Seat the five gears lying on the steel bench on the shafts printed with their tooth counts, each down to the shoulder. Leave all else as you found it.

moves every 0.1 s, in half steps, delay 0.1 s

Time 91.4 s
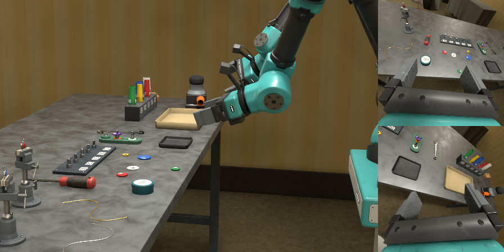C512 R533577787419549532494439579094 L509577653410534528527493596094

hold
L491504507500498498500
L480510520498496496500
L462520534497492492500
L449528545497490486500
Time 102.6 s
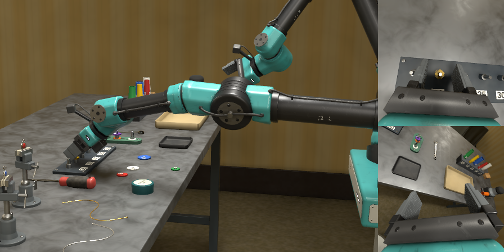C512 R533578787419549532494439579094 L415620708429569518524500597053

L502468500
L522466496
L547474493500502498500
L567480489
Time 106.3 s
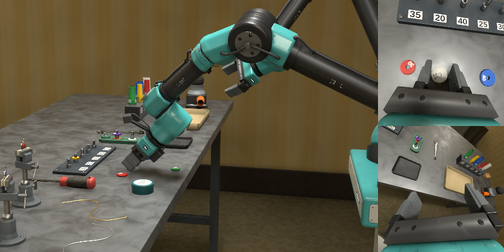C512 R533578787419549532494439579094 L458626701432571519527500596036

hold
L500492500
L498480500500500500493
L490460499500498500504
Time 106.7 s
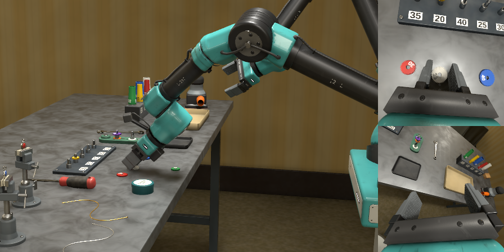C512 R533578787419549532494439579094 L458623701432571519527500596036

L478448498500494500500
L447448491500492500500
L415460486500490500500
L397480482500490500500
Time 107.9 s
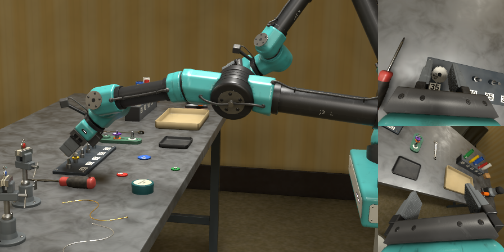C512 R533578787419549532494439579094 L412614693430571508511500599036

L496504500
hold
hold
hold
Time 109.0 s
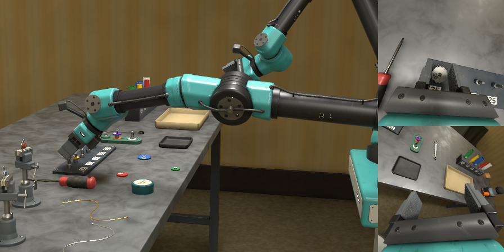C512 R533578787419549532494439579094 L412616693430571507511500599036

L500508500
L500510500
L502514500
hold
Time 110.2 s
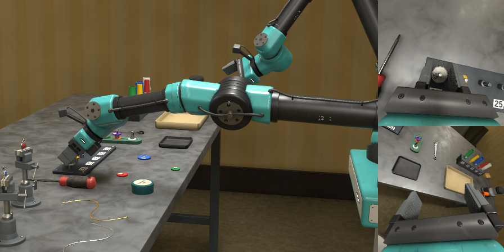C512 R533578787419549532494439579094 L412620693430571508511500599036

hold
L502504500500500498510
L502502500500500498508
hold
hold
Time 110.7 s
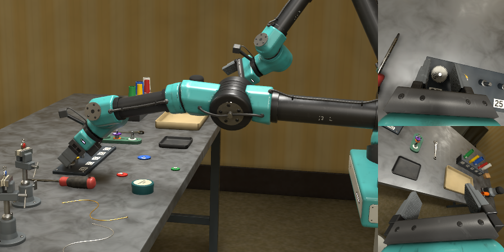C512 R533578787419549532494439579094 L412620694430571508511500599044

hold
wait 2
R495504489500496496460 L500482498
R488510479501490492460 L505466494500498500500
R483516468503486488460 L522468478500494498500
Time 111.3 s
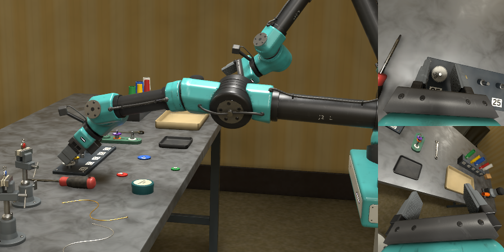C512 R531579784420552528488439578077 L413616692430571507510500600044

R482518462504484484461 L544480462501492494500
R478520454504482480500 L560482446499488490500
R473528445504478476500 L573482435499484488500
R470530441505476474500 L575480429499484488500
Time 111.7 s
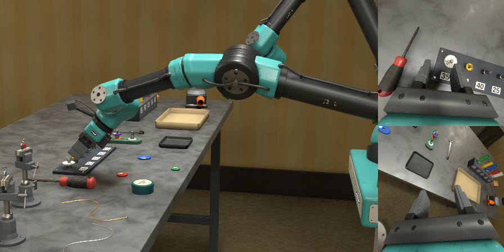C512 R527584775424562520470439574046 L425613682434575501501500600044

R471528443505476474500 L575480429499484488500
R471528445504476476500 L573482433501486488500
R473526447504478478500 L568484438501486488500
R475526447504480480500 L562486440501486490500
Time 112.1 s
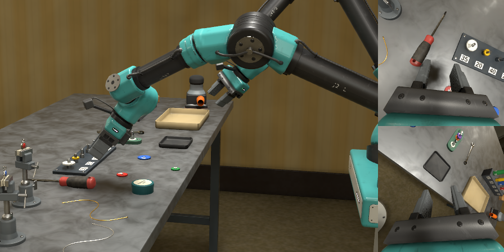C512 R521590762434574511447444564043 L441608667440580495491499600044

R475526447504480480500 L562486442501486490500
R473528445504480478500 L564484438501486488500
R471530443504480476500 L569482436501486488500
R468534435505476474500 L575482429501484488500
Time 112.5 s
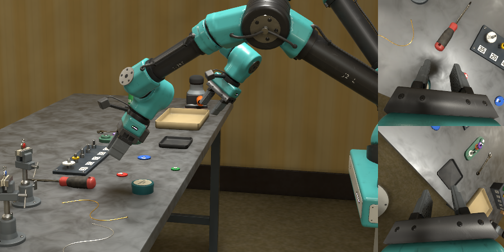C512 R514596748448585505428453551043 L457604652448584489479499598044

R465536428505474474500 L580482425501484488500
R465538424505476474500 L580480425501484488500
R466540422505476474500 L578480425503482488500
R464540422503474474500 L580480425505482486500
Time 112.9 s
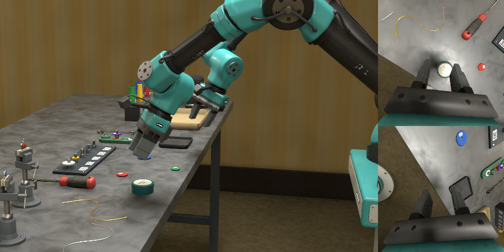C512 R507604733463593500413465536043 L473600638455588485468500595044

R462538420503476474500 L580482425503484486500
R460540418505476474500 L580482425503484488500
R460542416505474474500 L573484431505484490500
R462540418503476474500 L560486444505486490500
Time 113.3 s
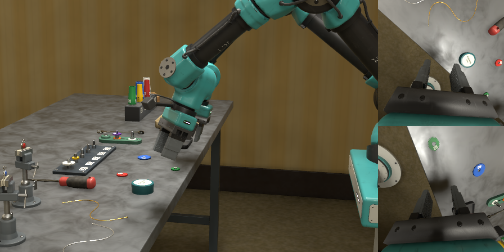C512 R499612715482598498403483518043 L490596623464592483457499590044

R464540422502478476500 L544488458503490492500
R472536439504482482500 L527494475500494496500
R480530458503486486500 L513498487
R488522477501492492500 L505498494500500498500
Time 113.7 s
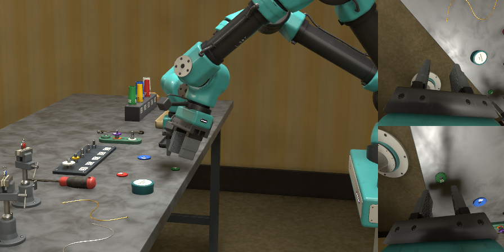C512 R493620701498600500400498503043 L497595616468593483453500588044

R495514491500496496500 L500498498
hold
R500502500
hold
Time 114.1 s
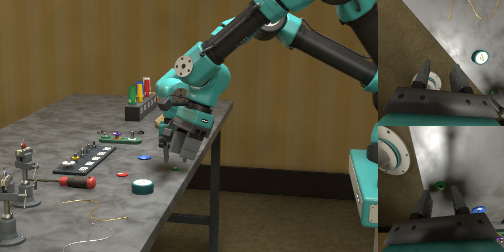C512 R492622700500600500400500502043 L497595616468593483453500588044

hold
hold
R500512496
R499522494
R499526494
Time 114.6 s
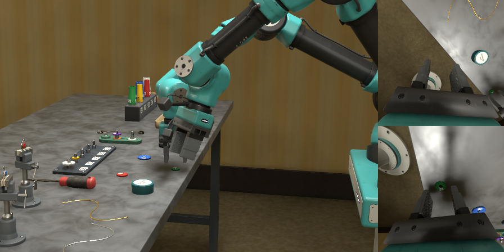C512 R492625699500600500400500502043 L497595616468593483453500588044

R500524496
R500520498
R500512500
hold
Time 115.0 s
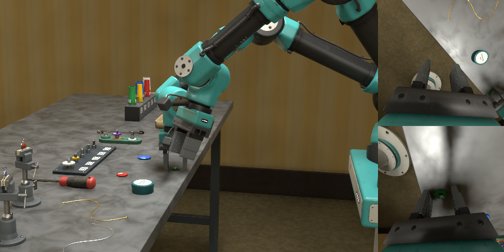C512 R492628699500600500400500502043 L497594616468593483453500588044

R500502500
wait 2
R500500500500500500497
hold
R500498500500500500497
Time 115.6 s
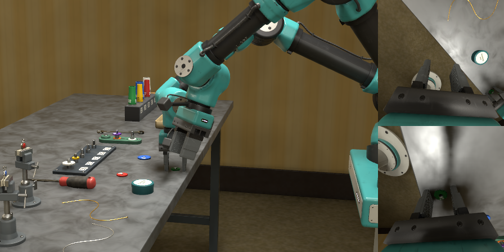C512 R492628699500600500400500502040 L497594616468593483453500588044

hold
R500500500500500500497
hold
R500500500500500500497
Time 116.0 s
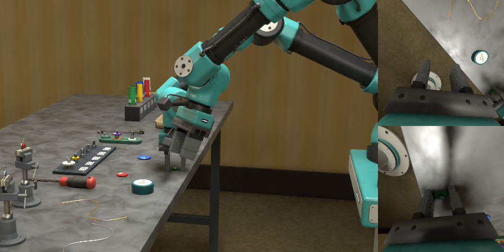C512 R492628699500600500400500502034 L497594616468593483453500588044

hold
R500500500500500500497
hold
R500500500500500500497
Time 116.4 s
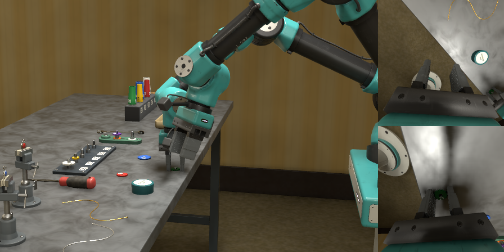C512 R492628699500600500400500502028 L497594616468593483453500588044

hold
R500500500500504500493
R500500500500524500500
R500500500500548500493
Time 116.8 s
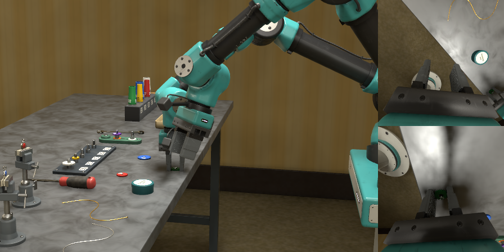C512 R492628699500600500400500509026 L497594616468593483453500588044

R500500500500574500504
R500500500500592500500
R500500500500598500500
R500500500500602500500
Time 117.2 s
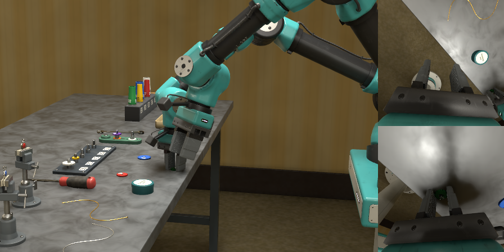C512 R492628699500600500426500568026 L497594616468593483453500588044

R500500500500600500500
R500500500500602500500
R500500500500600500500
R500500500500598500500
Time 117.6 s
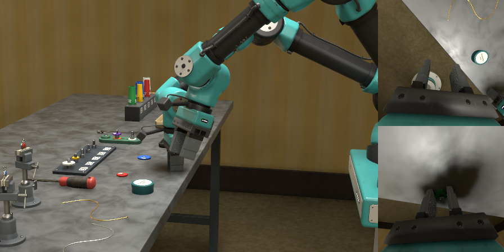C512 R492628699500600500503500600026 L497594616468593483453500588044

R500500500500580500500
R500500500500558500500
R500500500500532500500
hold
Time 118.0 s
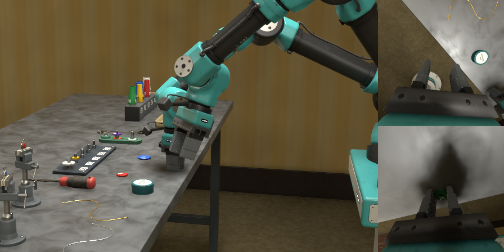C512 R492628699500600500539500592026 L497594616468593483453500588044

hold
R500500500500500500516
hold
hold
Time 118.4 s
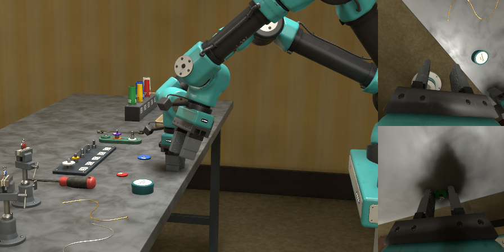C512 R492628699500600500539500592042 L497594616468593483453500588044

hold
hold
hold
R498492500502496504500
R498486500505492511500
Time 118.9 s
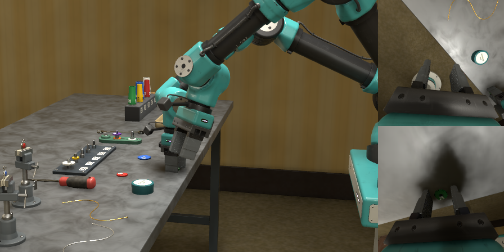C512 R492627699497600501537500593042 L497594616468593483453500588044

R496488500508488519500
R494492499510486525500
R494492499509484529500
R494494499509482529500
